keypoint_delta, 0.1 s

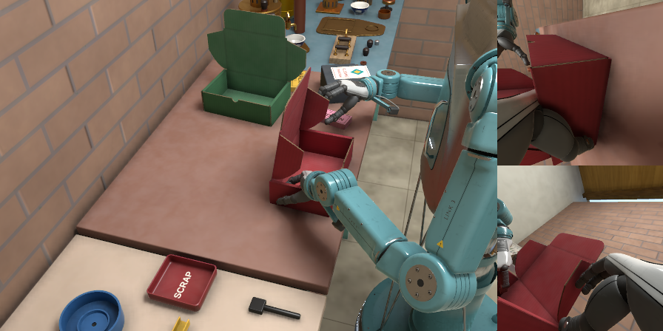R 164 728 1086, -76 51 -41, -45 -86 -24, 50, tips 15 14 124, 21 78 124, 4 79 125. L 43 826 870, -74 65 19, -33 -10 -94, 3, tips 15 -36 124, 21 -54 126, 4 -54 125. Base. Camera 849, -3 64 77, 100 5 0

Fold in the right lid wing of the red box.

R499500497501504501498496498t500499500i501501500m500500501 L501514499494492500490492492t504470486i498524488m501510495 B500500500
